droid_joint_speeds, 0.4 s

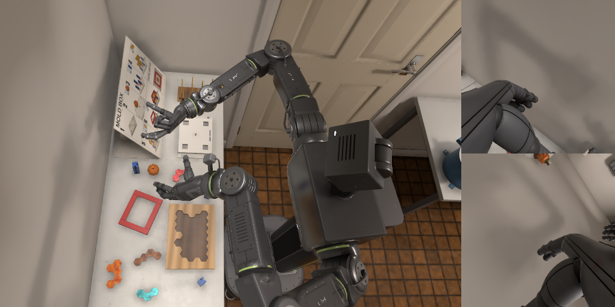R joints -9 81 2 127 -19 -9 -4, 538 -305 466, 98 -16 15, 18 97 -15, 81, tips 13 -11 103, 20 89 104, 6 90 105, -9 34 56, -18 33 50. L joints 128 20 -97 115 -109 69 -10, 478 -92 569, 36 -78 -52, -77 -56 31, 81, tips 13 10 103, 18 -89 104, 3 -90 105, -11 -90 102, -24 -88 86. Torso joints 917. Base. Camera 487 236 1432, -17 -39 -91, -98 14 13

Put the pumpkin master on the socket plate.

[0.14, -0.96, -0.09, -0.24, 0.95, -1.14, -0.40, 0.00, 0.000, 0.000, 0.000, 0.000, 0.000, 0.000, 0.000, 0.000, 0.000, 0.000, 0.000, 0.000, 0.000, 0.000, 0.000, 0.00, 0.00, 0.00, 0.00, 0.00, 0.00, 0.00, 0.00, 0.000, 0.000, 0.000, 0.000, 0.000, 0.000, 0.000, 0.000, 0.000, 0.000, 0.000, 0.000, 0.000, 0.000, 0.000, 0.000, 0.000, 0.000, 0.000]
